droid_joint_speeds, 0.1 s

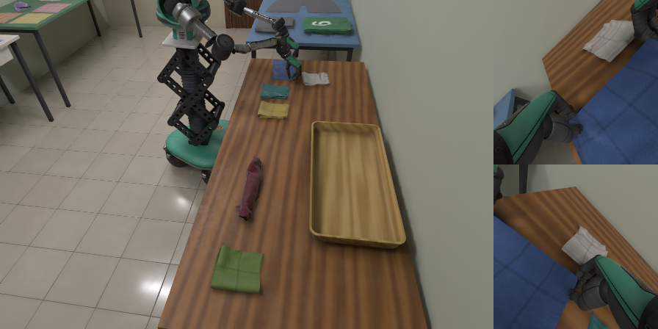R joints 55 22 -64 72 36 -62 39, 586 -82 802, -14 -2 -99, 98 14 -14, 6, tips 15 37 124, 21 58 125, 4 59 125, -12 58 121, -28 61 109. L joints 48 33 -59 82 34 -61 39, 569 147 800, -11 1 -99, -99 9 11, 0, tips 13 -39 124, 21 -51 126, 4 -54 125, -13 -53 121, -28 -55 109. Torso joints 300. Base. Camera 607 -1836 1680, -13 74 -66, 99 14 -3

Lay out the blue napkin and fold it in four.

[0.03, -0.03, 0.01, -0.06, 0.02, 0.01, -0.04, 0.80, -0.004, 0.066, -0.004, -0.002, -0.045, 0.000, 0.000, -0.041, -0.005, 0.000, -0.026, -0.003, 0.000, 0.000, 0.000, 0.04, -0.05, 0.00, -0.09, 0.02, 0.01, -0.04, 0.94, 0.005, -0.025, -0.002, 0.000, 0.000, 0.000, -0.008, 0.031, 0.003, 0.000, 0.025, 0.000, 0.000, 0.013, 0.000, 0.000, 0.000, 0.000, 0.00]
